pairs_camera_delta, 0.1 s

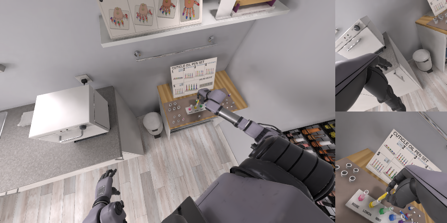R 252 -99 885, 0 40 92, -29 -88 38, 0, tips 14 36 124, 21 55 125, 5 45 62, -12 42 56, -28 40 51. L -290 395 625, 0 40 92, 41 84 -36, 96, tips 15 12 123, 26 -105 124, 5 -106 125, -16 -106 122, -40 -102 103. Base. Camera 960, 0 -40 -92

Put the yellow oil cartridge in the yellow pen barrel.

R: position x=+7 y=-1 z=+8 rotation rx=+0.1 ry=+0.0 rz=+0.1 grip=+1 thumb thumb_x=+3 thumb_y=+10 thumb_z=-3 index index_x=-1 index_y=-11 index_z=-5 middle middle_x=+0 middle_y=+0 middle_z=+0 ring ring_x=+0 ring_y=+0 ring_z=+0 little little_x=+0 little_y=+0 little_z=+0 | L: position x=-1 y=+0 z=+0 rotation rx=-0.1 ry=-0.1 rz=+0.0 thumb thumb_x=+0 thumb_y=+0 thumb_z=+0 | base forward=+0 left=+0 turn_left=+0.0
